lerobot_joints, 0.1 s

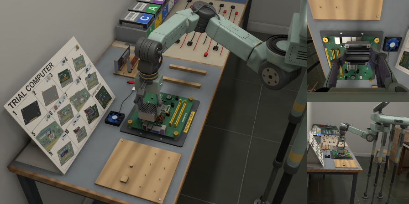R joints 29 102 -80 109 -75 95 -8, 637 209 90, 1 0 -100, 100 0 1, 59. Torso joints 600. Base. Camera 302 1089 936, 26 -71 -65, -94 -33 -1
{"j1.pos": 29.2, "j2.pos": 102.4, "j3.pos": -79.9, "j4.pos": 108.9, "j5.pos": -75.3, "j6.pos": 95.0, "j7.pos": -8.4, "grip.pos": 49, "t1.pos": 600.2, "forward.pos": 0.0, "left.pos": 0.0, "turn_left.pos": 0.0}

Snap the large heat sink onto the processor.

{"j1.pos": 38.1, "j2.pos": 101.0, "j3.pos": -77.4, "j4.pos": 115.5, "j5.pos": -74.6, "j6.pos": 96.5, "j7.pos": -10.4, "grip.pos": 41, "t1.pos": 599.4, "forward.pos": -0.1, "left.pos": 0.2, "turn_left.pos": 0.0}
